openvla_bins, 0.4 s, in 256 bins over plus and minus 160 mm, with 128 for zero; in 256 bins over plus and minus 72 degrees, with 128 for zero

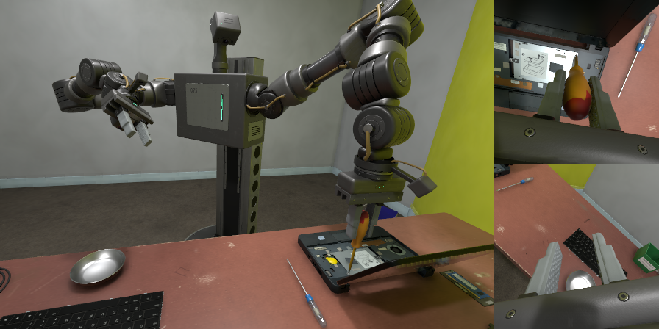R -249 -65 520, 52 68 -52, -40 -34 -85, 36. L 226 133 456, -4 95 31, -98 2 -20, 25. Camera 389, 5 -95 -32

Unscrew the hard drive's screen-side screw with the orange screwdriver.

128 128 128 128 128 128 85 129 128 128 132 49 101 0
